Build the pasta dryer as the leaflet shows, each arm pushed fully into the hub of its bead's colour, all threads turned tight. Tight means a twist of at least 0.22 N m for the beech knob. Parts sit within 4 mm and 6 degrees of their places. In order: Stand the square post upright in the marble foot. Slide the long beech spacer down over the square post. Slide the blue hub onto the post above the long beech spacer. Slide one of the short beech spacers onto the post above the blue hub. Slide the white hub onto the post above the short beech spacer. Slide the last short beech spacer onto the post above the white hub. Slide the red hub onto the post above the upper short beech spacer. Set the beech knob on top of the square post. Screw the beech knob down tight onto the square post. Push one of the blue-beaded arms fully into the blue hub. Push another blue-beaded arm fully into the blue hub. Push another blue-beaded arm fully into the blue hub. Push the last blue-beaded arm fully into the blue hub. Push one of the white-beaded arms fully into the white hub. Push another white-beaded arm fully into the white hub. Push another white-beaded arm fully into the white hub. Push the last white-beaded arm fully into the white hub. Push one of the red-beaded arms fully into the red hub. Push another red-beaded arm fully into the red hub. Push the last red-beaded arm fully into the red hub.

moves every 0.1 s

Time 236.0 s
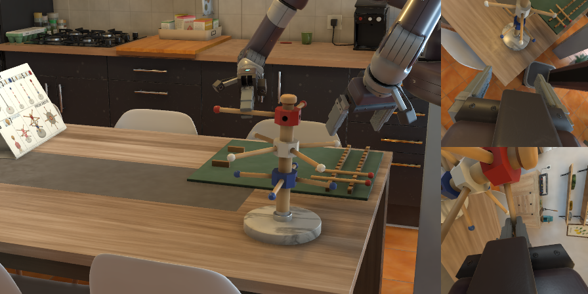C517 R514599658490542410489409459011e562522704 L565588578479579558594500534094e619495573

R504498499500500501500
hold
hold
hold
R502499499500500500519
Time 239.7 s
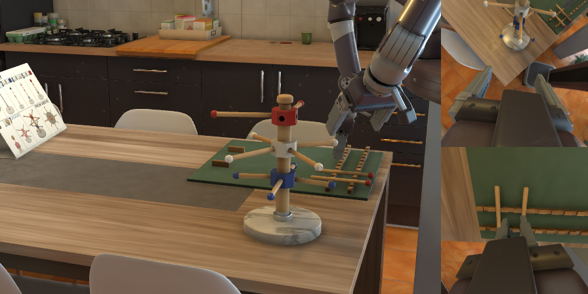C517 R588655739488599501515501599026e588529745 L565588579479579558594500534094e619496573

R521509511499517489500
R516506508499513492500
R511504506500509495500
R507502503500505497500
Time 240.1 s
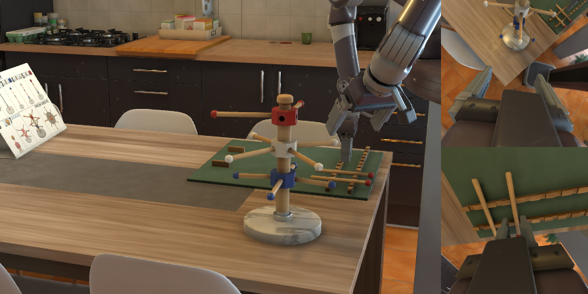C517 R594658742499600501532500595026e590531748 L565588579479579558594500534094e619496573

hold
hold
hold
hold
hold
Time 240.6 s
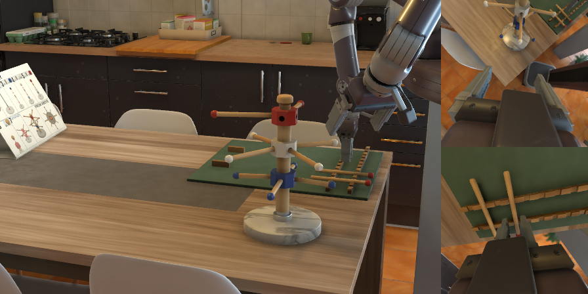C517 R594658742499600501532500595026e590531748 L565588579479579558594500534094e619496573

R501509500
R501518500
R501521500500501500500
R501520500
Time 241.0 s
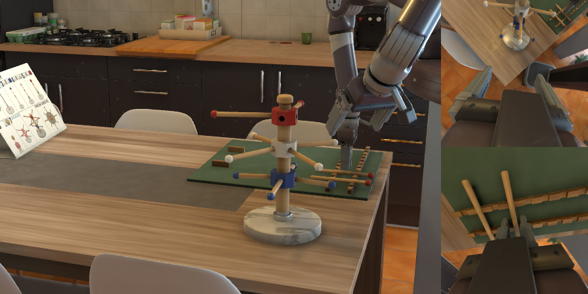C517 R594666742499600500533500594026e590538748 L565588579479579558594500534094e619496573

R501517500
R501514499500500500474
R501507499
R501502500
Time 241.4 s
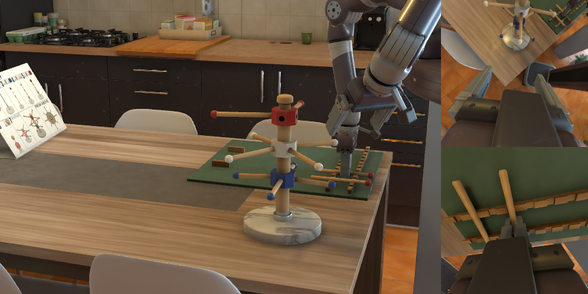C517 R594670742500600500533500594011e589544749 L565588578479579558594500534094e619496573

hold
R501498500
R500488499
R499475495499500501500
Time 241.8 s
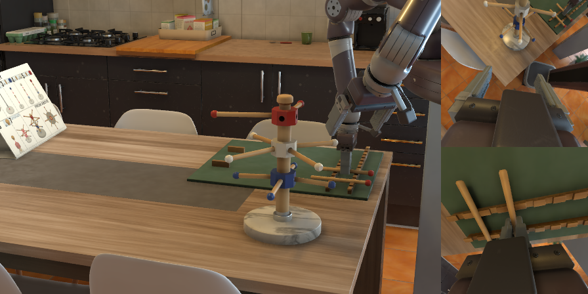C517 R594667742499600500533500594011e589542748 L565588579479579558594500534094e619496573

R493466479496500503500
R487462462493500505500
R483463451489501507500
R481465446486501508500
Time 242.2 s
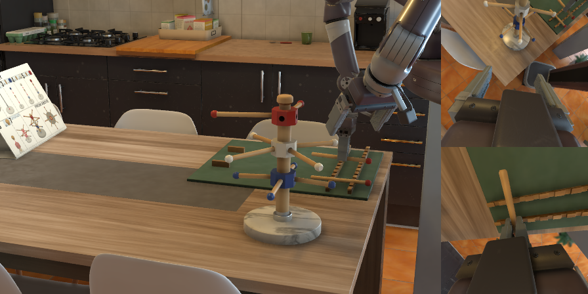C517 R588652726492599490533512593011e584528742 L565588578479579558594500534094e619496573

R479465445485501508500
R479464445484501508500
R480463445482501508500
R481463446481500508500
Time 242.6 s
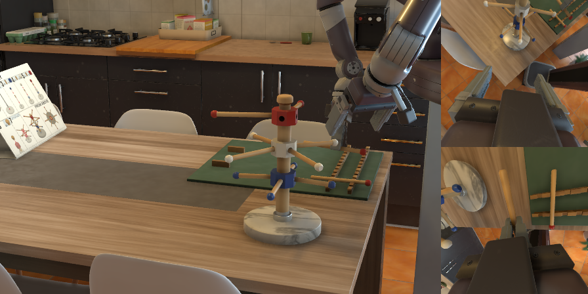C517 R578637703481593469532536588011e577517731 L565588578479579558594500534094e619496573

R483461446481500507500
R485459445480500506500
R490458444479499506500
R496458444479499506500e501486474
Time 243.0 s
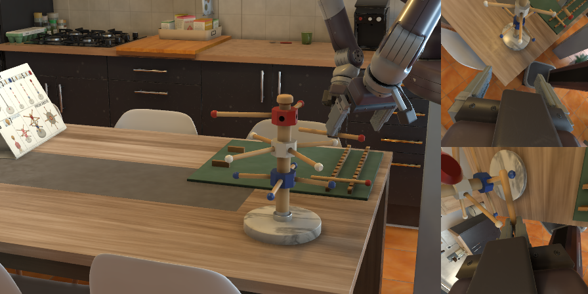C517 R572620680473579446527560575011e573508720 L565588578479579558594500534094e619496573

R500462442479498506500
R503466439479497506500
R504470437479497506500
R504475438480498505500
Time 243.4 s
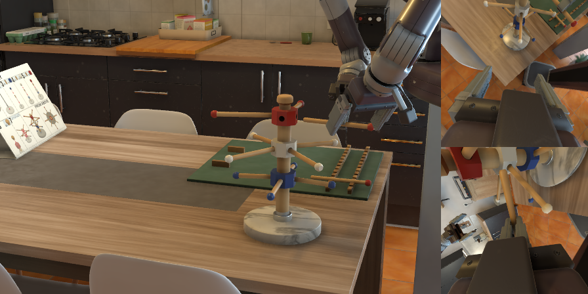C517 R572607654470559425519581556011e571507704 L565588578479579558594500534094e620496573

R503479445482498504500
R500482455485498504500
R493488473490499503500
R488493490494499502500
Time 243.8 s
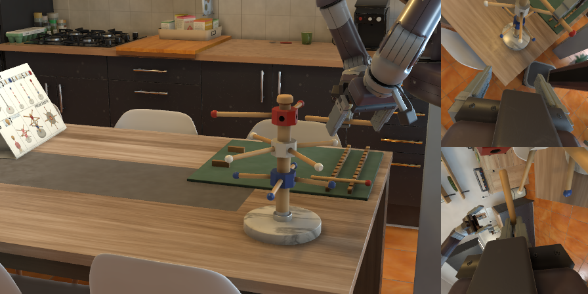C517 R570601638469543415514590541011e568510687 L565588578479579558594500534094e620496573

R491497500
R496499502499500500500
hold
hold
